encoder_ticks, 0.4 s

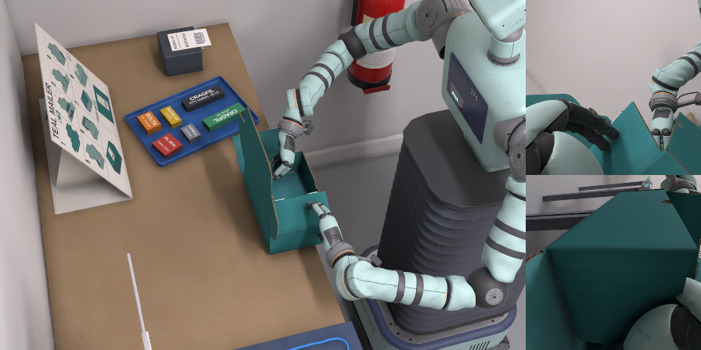R joints 32 44 -37 104 66 -41 -45, 533 -116 820, 65 9 -75, 5 99 16, 0, tips 9 34 103, 18 45 105, 3 44 106. L joints 27 31 -13 90 136 -74 -57, 483 102 890, 13 -77 -63, -11 62 -78, 62, tips 12 -2 104, 18 -78 105, 3 -77 105. Torso joints 227. Base. Camera 922 1069 2307, -19 -61 -77, -96 28 2
2416,2544,1630,3229,2804,1586,1532,0,9,34,103,18,45,105,3,44,106,2352,2396,1903,3068,3601,1211,1405,62,12,-2,104,18,-78,105,3,-77,105,227,0,0,2048

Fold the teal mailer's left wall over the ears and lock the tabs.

2411,2541,1626,3216,2805,1605,1507,0,14,46,99,17,38,102,3,38,103,2432,2479,1798,3126,3440,1247,1572,42,13,-12,104,17,-70,105,3,-72,105,227,0,0,2048
